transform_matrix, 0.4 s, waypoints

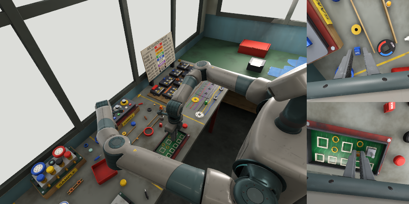R 471 -34 34, 0 1 -100, 4 -100 -1, 10. L 789 158 34, 1 0 -100, -95 31 0, 30. Camera 166 483 907, 47 -56 -69, -81 -59 -7
right matrix: 0.999 0.045 -0.001 0.471 0.045 -0.999 0.006 -0.034 -0.001 -0.006 -1.000 0.034; gripper: 0.010
left matrix: -0.314 -0.950 0.005 0.789 -0.950 0.314 0.002 0.158 -0.003 -0.005 -1.000 0.034; gripper: 0.030

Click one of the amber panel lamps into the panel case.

right matrix: 0.999 0.044 -0.002 0.472 0.044 -0.999 0.006 -0.035 -0.002 -0.006 -1.000 0.037; gripper: 0.000
left matrix: -0.313 -0.950 0.005 0.789 -0.950 0.313 0.003 0.158 -0.004 -0.004 -1.000 0.035
